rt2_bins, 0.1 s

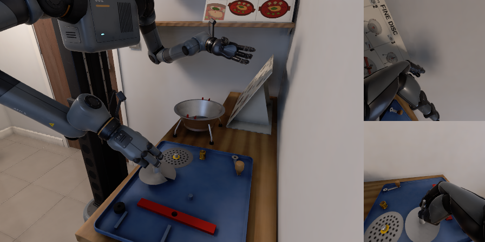R 482 -252 97, 17 56 -81, 95 -30 -1, 7, tips 17 34 123, 24 58 124, 6 58 124, -13 42 57. L 553 179 354, 58 -79 17, -77 -48 42, 96, tips 17 13 122, 29 -106 123, 6 -107 125, -18 -107 121. Base. Camera 810 -637 467, -47 76 -45, 85 52 -1

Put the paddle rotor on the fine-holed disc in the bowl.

0 128 128 130 128 128 128 255 128 129 128 128 127 128 128 127 128 128 128 128 128 128 128 128 128 128 0 128 128 128 128 128 128 128 128 128 128 128 128 128 128 128
